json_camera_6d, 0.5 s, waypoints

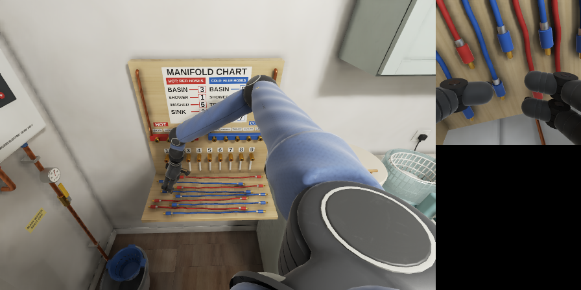R -259 233 1140, -22 77 60, -31 53 -79, 29, tips 0 -27 158, 15 25 160, -15 25 160. Base. Head -48 37. Camera 966, 0 -80 -60
{"arm": {"position": [-0.259, 0.233, 1.140], "rotation": [0.924, 0.361, -0.122, -0.310, 0.527, -0.791], "gripper": 0.029, "thumb": [0.000, -0.027, 0.158], "index": [0.015, 0.025, 0.160], "middle": [-0.015, 0.025, 0.160]}, "base": [0.000, 0.000, 0.000], "head": [-0.840, 0.640]}

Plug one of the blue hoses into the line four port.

{"arm": {"position": [-0.309, 0.242, 1.188], "rotation": [0.981, 0.164, 0.108, 0.000, 0.547, -0.837], "gripper": 0.030, "thumb": [0.000, -0.027, 0.158], "index": [0.015, 0.025, 0.160], "middle": [-0.015, 0.025, 0.160]}, "base": [0.000, 0.000, 0.000], "head": [-0.840, 0.640]}
